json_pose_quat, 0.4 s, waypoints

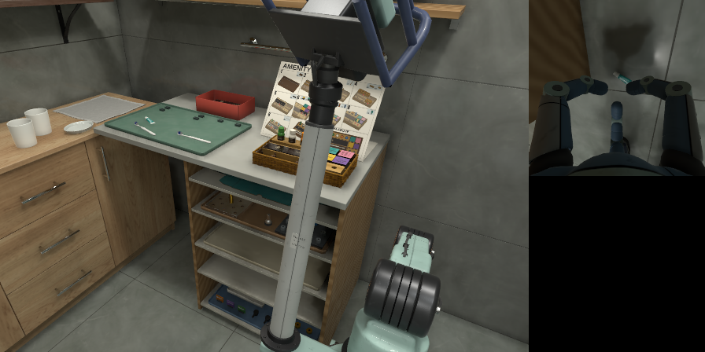R 348 66 133, 18 28 -94, -53 -78 -33, 29, tips 0 -22 133, 20 11 133, -20 11 132. Base. Camera -569 22 1390, 77 40 -50, 47 -88 2
{"arm": {"position": [0.348, 0.066, 0.133], "rotation": [0.163, -0.943, 0.287, -0.048], "gripper": 0.029, "thumb": [0.000, -0.022, 0.133], "index": [0.020, 0.011, 0.133], "middle": [-0.020, 0.011, 0.132]}, "base": [0.000, 0.000, 0.000]}

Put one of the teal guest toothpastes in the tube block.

{"arm": {"position": [0.331, 0.084, 0.083], "rotation": [0.162, -0.943, 0.288, -0.050], "thumb": [0.000, -0.023, 0.132], "index": [0.020, 0.012, 0.133], "middle": [-0.019, 0.011, 0.133]}}
